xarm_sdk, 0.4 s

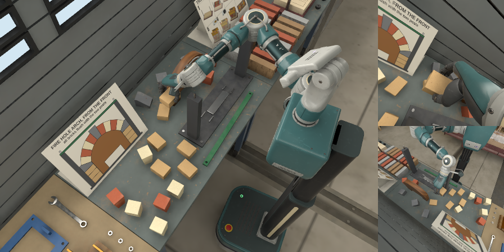R 577 -72 248, 2 8 -100, 97 -23 0, 50, tips 15 15 124, 23 80 125, 6 80 125, -10 42 56, -22 41 51. Base. Camera 154 633 1369, 22 -46 -86, -90 -43 1
arm.set_servo_cartesian([576.5, -71.8, 248.1, 180.0, -4.5, 76.7])
arm.set_gripper_position(439)
arm.move_thumb(15.0, 15.1, 124.4)
arm.move_index(23.0, 79.8, 125.1)
arm.move_middle(5.5, 79.7, 125.1)
arm.move_ring(-9.7, 42.2, 56.4)
arm.move_little(-21.7, 41.0, 51.4)
base.move(0.0, 0.0, 0.0)

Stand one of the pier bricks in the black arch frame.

arm.set_servo_cartesian([576.5, -71.4, 249.2, 180.0, -4.5, 76.7])
arm.set_gripper_position(312)
arm.move_thumb(18.2, 53.8, 112.2)
arm.move_index(21.6, 59.0, 121.1)
arm.move_middle(5.3, 59.0, 119.2)
arm.move_ring(-9.8, 42.4, 56.2)
arm.move_little(-21.1, 40.5, 51.7)
base.move(2.7, -36.9, 0.0)
